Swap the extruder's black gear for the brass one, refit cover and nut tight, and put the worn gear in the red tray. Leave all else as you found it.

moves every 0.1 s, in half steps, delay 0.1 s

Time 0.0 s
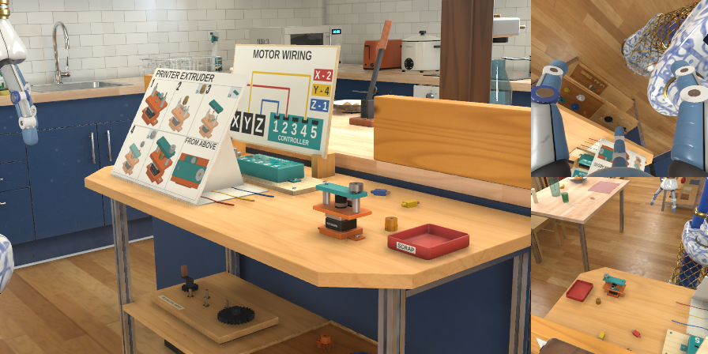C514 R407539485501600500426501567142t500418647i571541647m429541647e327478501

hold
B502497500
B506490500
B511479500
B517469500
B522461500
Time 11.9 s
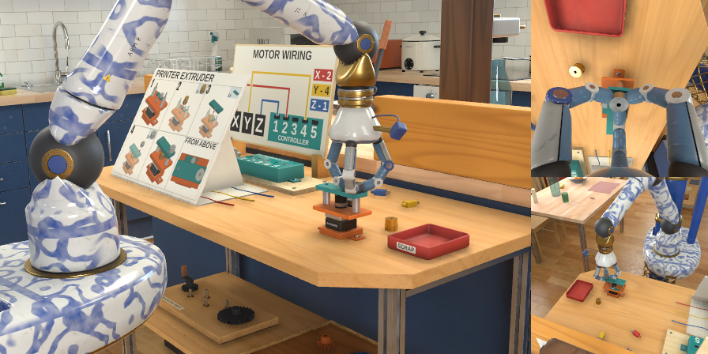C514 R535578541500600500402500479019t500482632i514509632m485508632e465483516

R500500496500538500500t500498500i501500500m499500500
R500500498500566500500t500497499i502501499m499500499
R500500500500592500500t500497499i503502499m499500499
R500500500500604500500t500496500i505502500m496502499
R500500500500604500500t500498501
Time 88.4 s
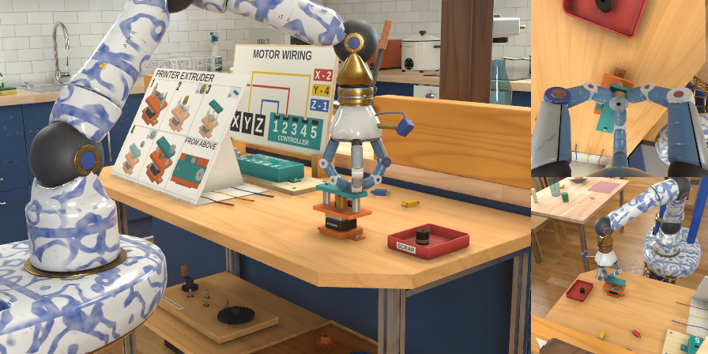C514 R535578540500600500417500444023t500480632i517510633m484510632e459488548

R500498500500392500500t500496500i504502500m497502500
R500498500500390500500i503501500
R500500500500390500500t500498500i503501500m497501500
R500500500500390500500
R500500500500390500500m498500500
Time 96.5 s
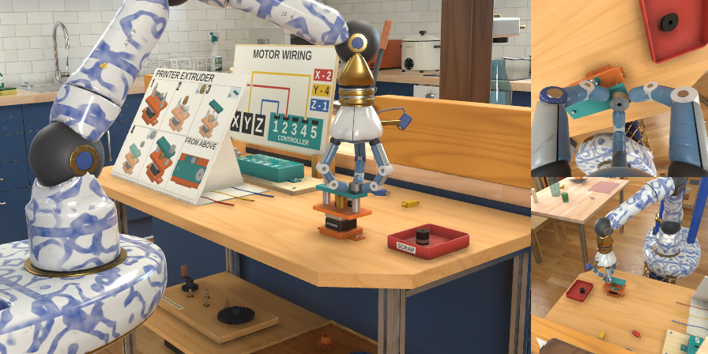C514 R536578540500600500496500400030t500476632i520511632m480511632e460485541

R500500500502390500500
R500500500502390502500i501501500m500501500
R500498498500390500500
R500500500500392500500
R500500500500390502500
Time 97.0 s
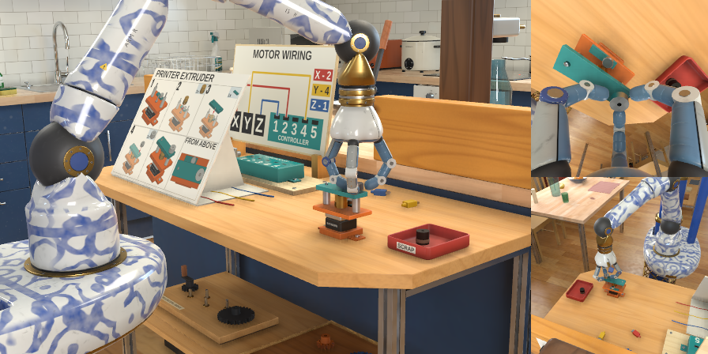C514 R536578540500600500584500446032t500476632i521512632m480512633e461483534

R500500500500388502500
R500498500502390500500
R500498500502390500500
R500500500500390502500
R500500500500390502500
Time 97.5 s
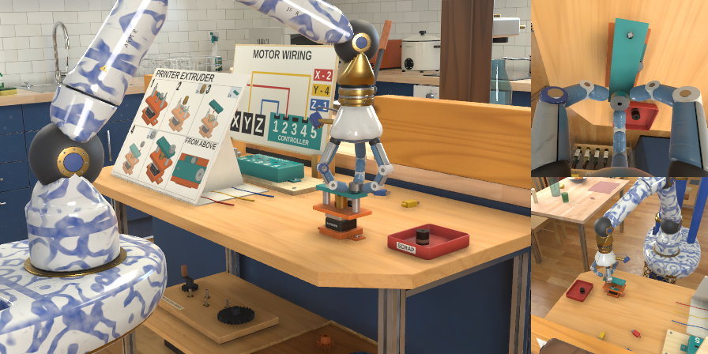C514 R536577540500600500589500545032t500476632i521512632m480512633e462482529

R500500500500390500500
R500500500500390500500
R500500500500390500500
R500500500502390502500
R500498500502390502500
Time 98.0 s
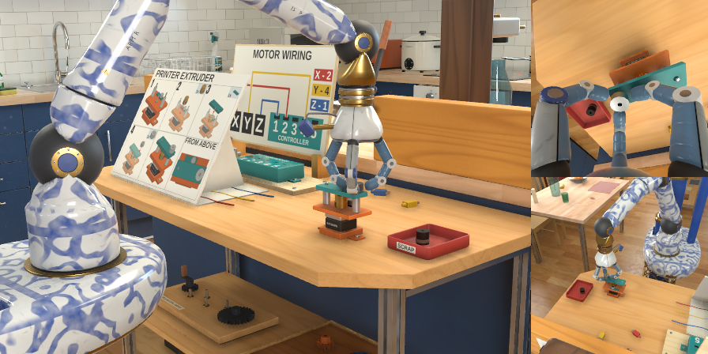C514 R536577540500600500506500600032t500476632i521512632m480512633e463482524

R500498500500390500500
R498500500500390500500
R498500500500390500500
R500500500500388500500
R500500500502390500500
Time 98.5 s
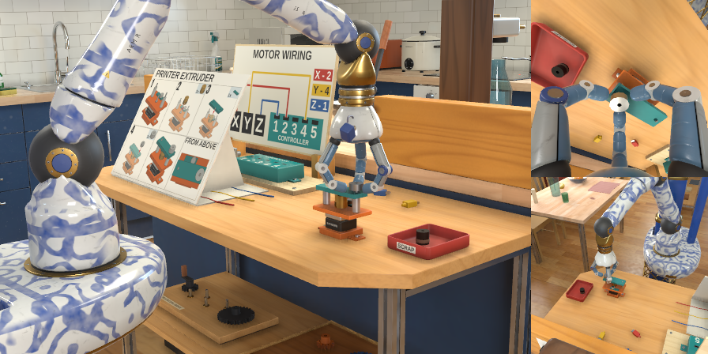C514 R536577540500600500417500555032t500476632i521512632m480512633e464482519

R500500500502398502500
R500500500500436500500
R500500502500478500500
hold
hold
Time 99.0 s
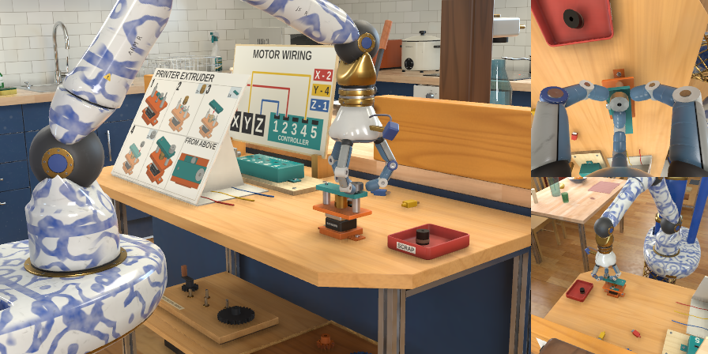C514 R536577541500600500400500499032t500476632i521512632m480512633e465482516

R500498498500498500500t500503500i498499500m502499500
R500498498500496500500t500505500i496498500m504497500
Rt500505500
Rt500504500i496498500m504497500
Rt500503500i496498500m504498500
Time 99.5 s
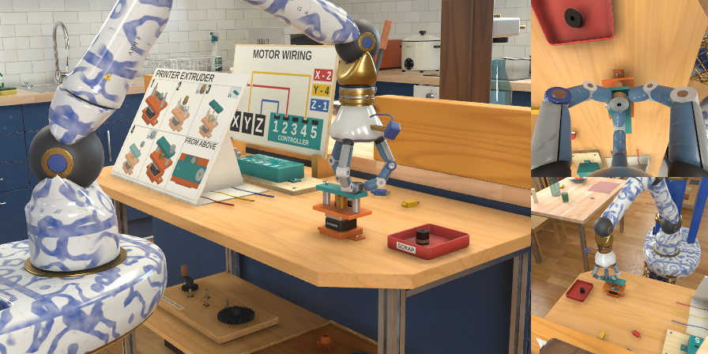C514 R536577540500600500400500497024t500481632i518510632m483510633e465482516

R500500500500504500500t500498500i496498500m500501500
R500500500500530500500t500499500i500499500m501500499
R500500500500560500500t500502498i498498498m504498497
R500500500500586500500t500505498i495497497m507495496
R500500500498602498500t500505497i493497495m508494495
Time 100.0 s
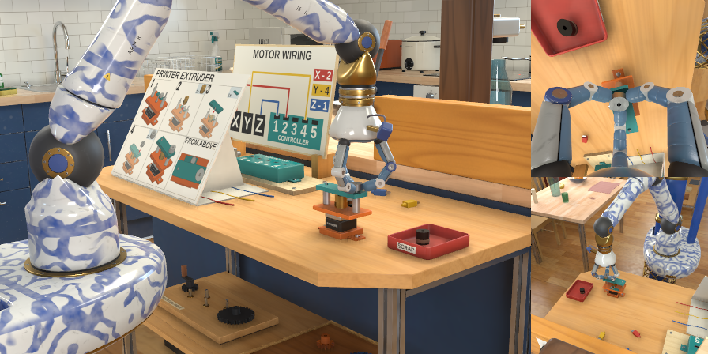C514 R536577540500600500402500520022t500481632i516509632m484511633e465482517

R500500498498608498500
R500500498500608500500
R500498498500608500500i495497497
R500498498500610500500
R500500498500608500500
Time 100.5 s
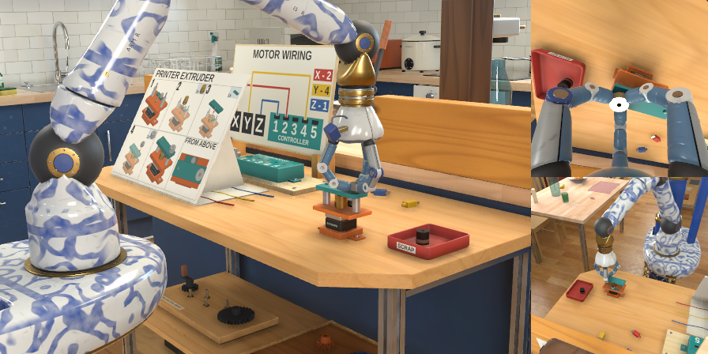C514 R536577541500600500473500596019t500482632i515508631m485510632e463482523

R500500498500608500500
R500498498498608500500
R500498498498610500500
R500500498500608500500
R498500498500608498500
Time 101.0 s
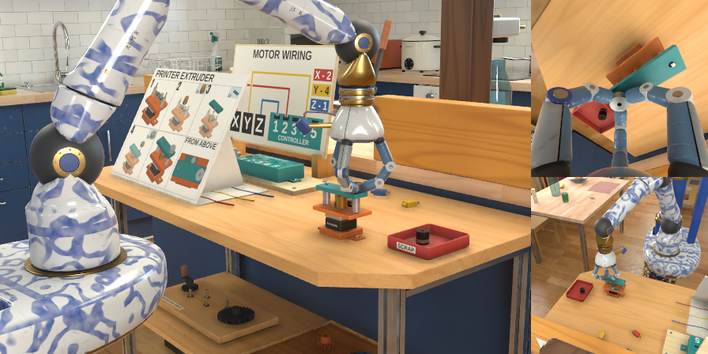C514 R536578540500600500568500573019t500482632i515508632m485510632e462482528

R498500498500608498500
R498500498500610500500
R498500498500608500500
R498500500500608500500e494506528
R498500500500610500500
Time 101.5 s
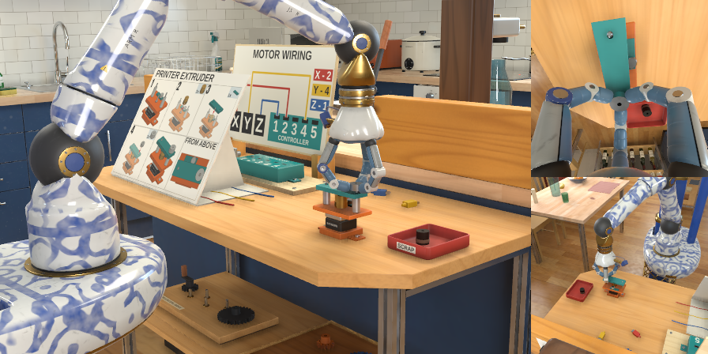C514 R536578540500600500598500480019t500482632i516508632m486510632e461483534

R498500500500608500500
R500500500500608500500
R500500500498608500500
R500500500498608500500
R500500500500608498500
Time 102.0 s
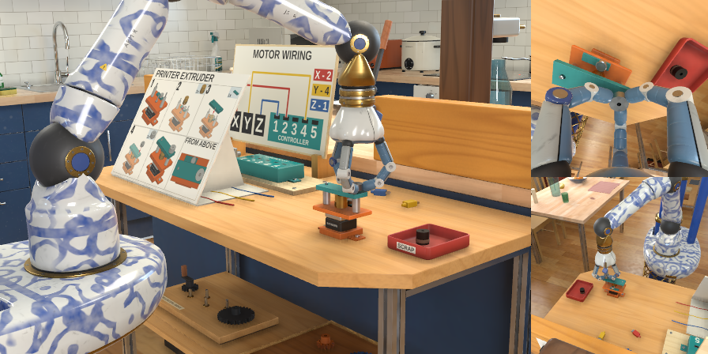C514 R536578540500600500533500406019t500482632i515508631m486510632e460485540

R500500500500608498500
R500498500500608500500
R500500500500610500500
R500500500498608500500
R500498500498608500500
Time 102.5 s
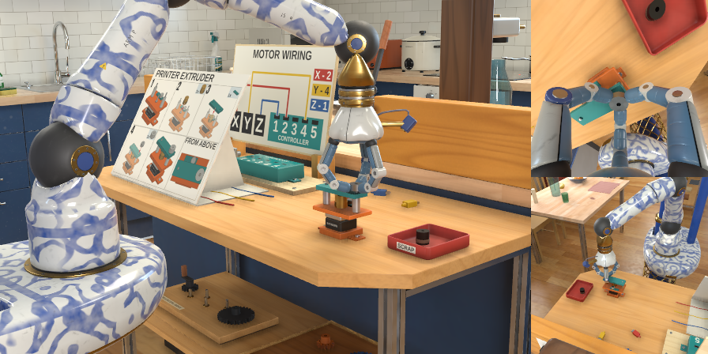C514 R536578540500600500436500423019t500482632i515508631m486510632e459487547

R500500500500600500500
R500500500500562500500
R502498500500522500500
hold
Ri494499497m505494496
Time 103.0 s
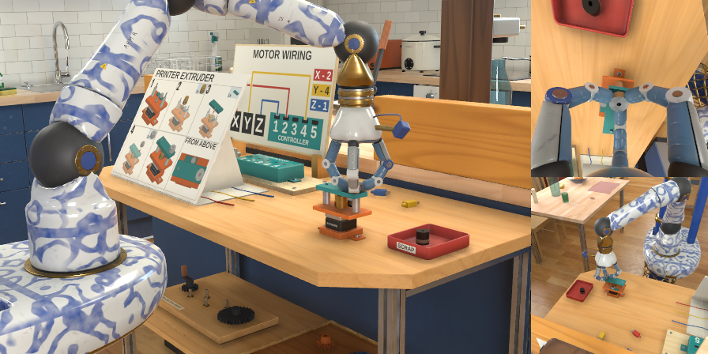C514 R536578540500600500404500471019t500482632i515508632m486510632e459489551

Rt500503498i496499498m504495497
R500498500500496500500t500501499i499499499m502498499
R500498500500492500500t500499500i501500500m500501500
R500498500500480500500t500499500i501500500m499501500
R500498498500464500500t500498500i502501500m499501500
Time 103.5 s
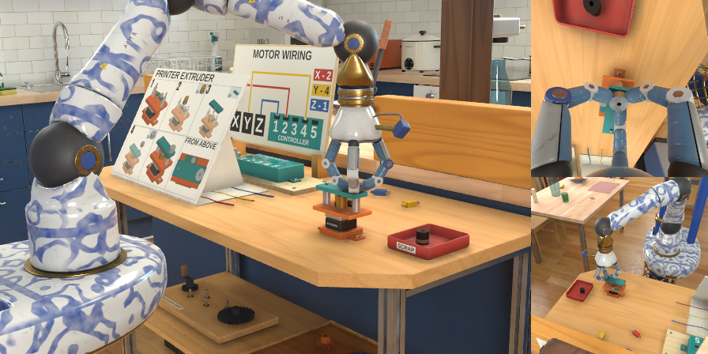C514 R536578540500600500406500467022t500481632i516509632m484510633e459489550

R500500498500436500500t500497500i502501500m498501500
R500500500500410500500t500496500i503501500m497502500
R500500500500400500500i503502500m497502500
R500500500500398500500m497501500
R500500500500398500500
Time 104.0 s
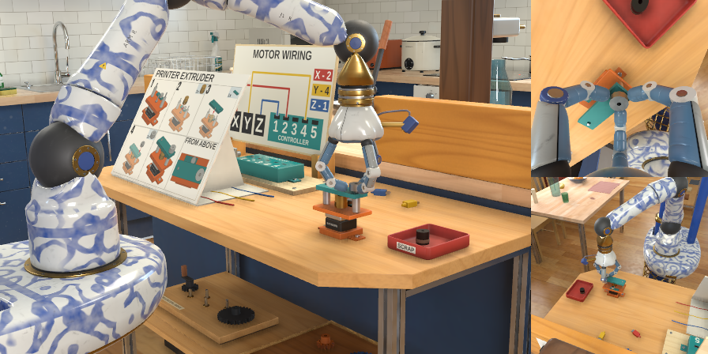C514 R536578540500600500451500413029t500476632i519511632m481512633e459486544

R500500500500398500500
R500500500500398502500t500500501
R500500500500398502500i501501501
R500500500500398500500
R500498500502400500500
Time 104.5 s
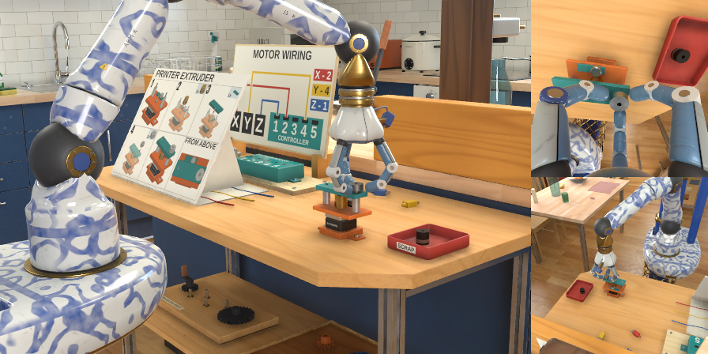C514 R536578540500600500544500410031t500476633i520512632m480512633e460484538

R500498498502400500500
R500500498500398500500
R500500500500398500500
R500500500500400502500
R500500500500400502500
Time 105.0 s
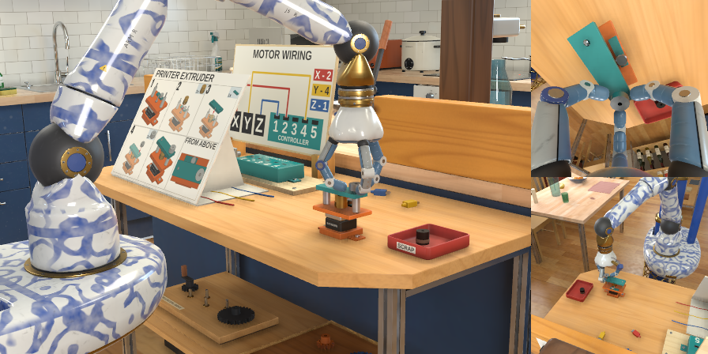C514 R536578540500600500599500485032t500476633i521512633m480512633e461483532

R500500500500398500500
R500500500502398500500
R500500500500398502500
R500500500500398500500
R500500500500406500500
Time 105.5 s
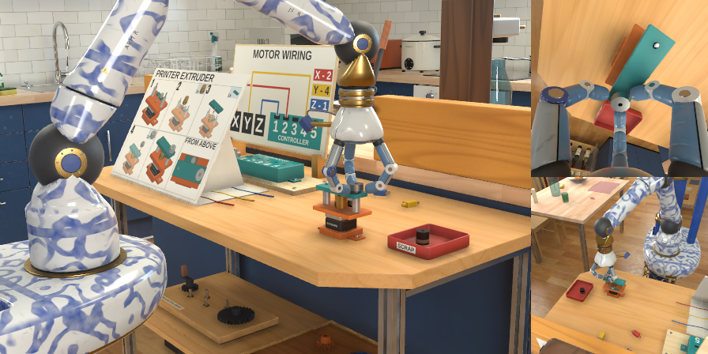C514 R536578540500600500569500573032t500476633i521512633m480512633e462482527

R500498500500442500500
R500500502500480500500
R500500500500496500500
hold
hold
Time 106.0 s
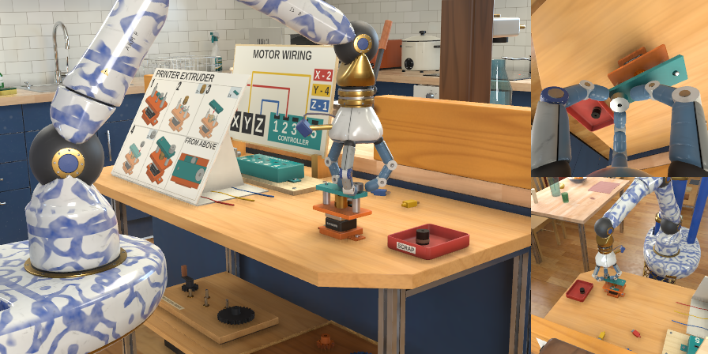C514 R536578540500600500538500592032t500476633i521512633m480512633e463482526

R500498500500498500500t500503500i497498500m502498500
R500498502500496500500t500505500i495497500m504497500
R500498500500496500500t500505500m504497500
Rt500504500i495497500m504497500
R500500500t500504500i495497500m505497500
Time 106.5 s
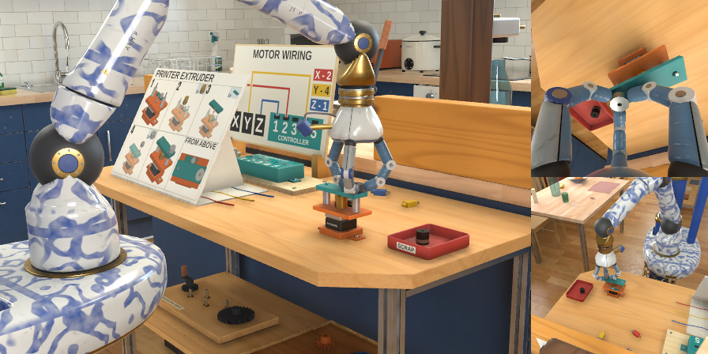C514 R536578540500600500536500593023t500481633i517510633m483510633e463482526

R500500500500504500500i500500499m500500499
R500500500500524500500t500502498i495497497m505497497
R500500500500548500500t500507494i488493491m512493491
R500500500500576500500t500512491i481489485m518489486
R500500500500598500500t500513491i480489484m518489485
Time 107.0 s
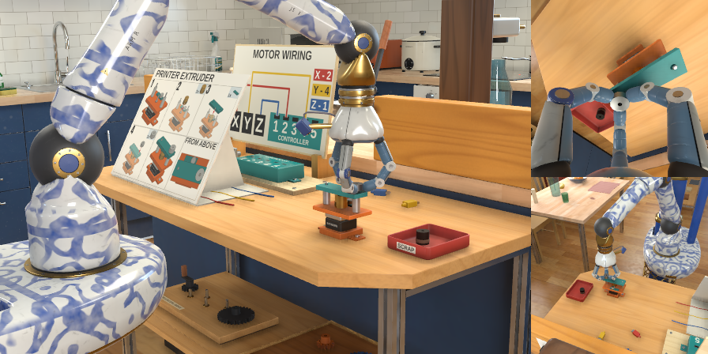C514 R536578540500600500558500581019t500483632i515508633m485509632e462482527

R498498500500610500500i481490485
R498498500500612498500i482490486m516489487
R498498500500610498500
R500498500500610500500
R500498500500612500500
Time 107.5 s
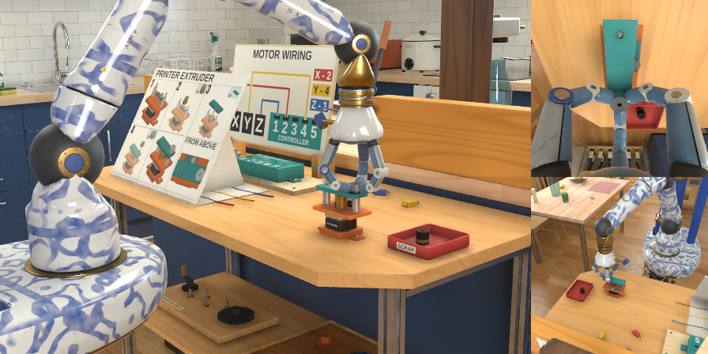C514 R536578540500600500600500493017t500483632i514508632m486509632e461483532

R500498500500612500500
R498498500500610500500
R498498500498608500500e494506530
R500498500498610500500
R500498500498608498500
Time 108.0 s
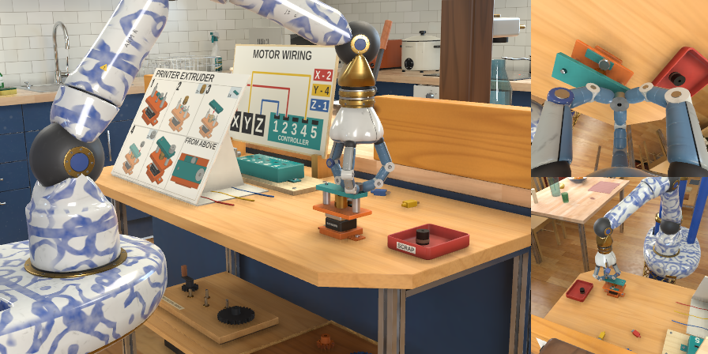C514 R536578540499600500544500410017t500483632i515508632m486509632e461485539

R500498500500590498500
R500498500500568500500m516488487
R500498500500560500500
R500498500498560500500
R500498500498558500500
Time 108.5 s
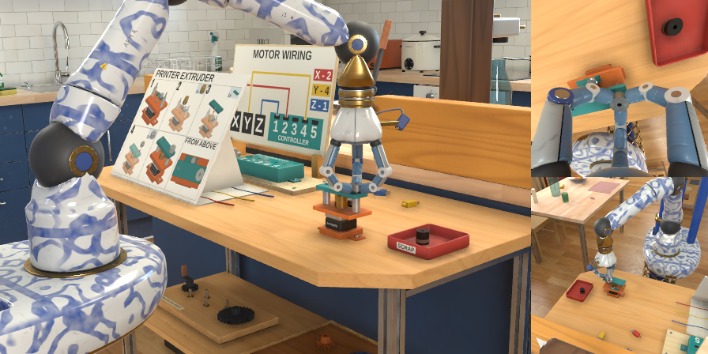C514 R536578540500600500471500404017t500483632i515507632m486510632e460486544

R500498500500558500500i481492486m515486487
R500498498500560500500
R500498498500560500500
R502498498500558500500
R500498498500560500500i478494485m514489488
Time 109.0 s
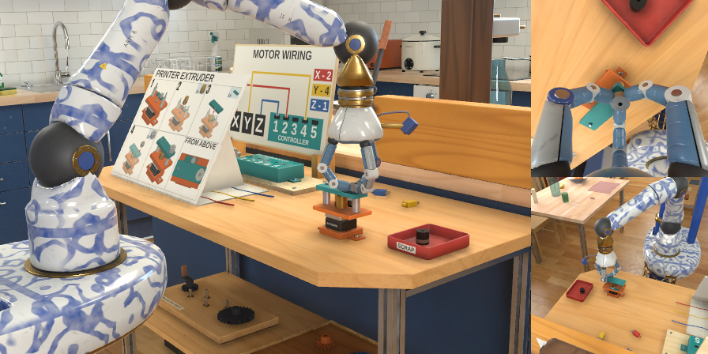C514 R535578541500600500426500433017t500483632i517505632m487507631e459488548

R500498496500560500500
R500498496500556500500
R498498496500536500500i477497485
R498498500
Ri479500487m514485487
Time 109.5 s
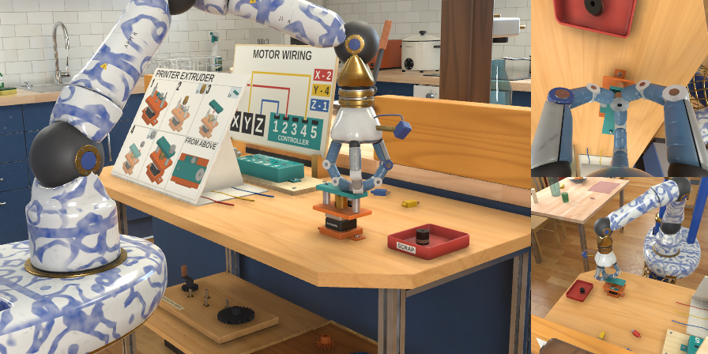C514 R536578540500600500404500471017t500484631i516502632m487510632e459489551

hold
Rt500509494i484497489m511488490
R498498500500498500500t500503498i494500497m504495497
R498498500500492500500t500499500i500501500m500500501
R498498500498480500500t500499500i501501500m499500500
R498498500498466500500t500499500i501501500m499501500
